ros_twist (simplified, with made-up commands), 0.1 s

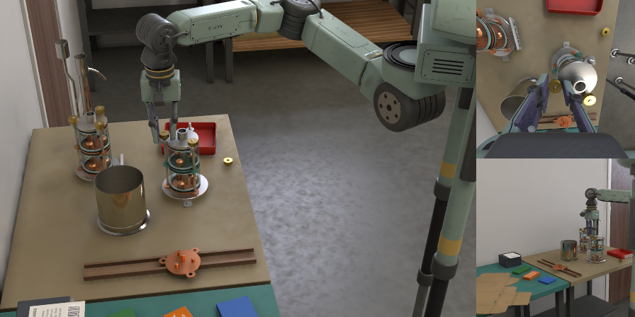R 759 32 171, 0 0 -100, -96 -28 0, 25. Base. Camera 268 1300 1026, 20 -80 -57, -97 -24 0

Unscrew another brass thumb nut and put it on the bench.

twist: {linear: {x: -0.001, y: -0.006, z: 0.013}, angular: {x: 0.00, y: 0.00, z: -1.09}}
gripper: {position: 0.025}
cmd_vel: {linear: {x: 0.000, y: 0.000}, angular: {z: 0.00}}
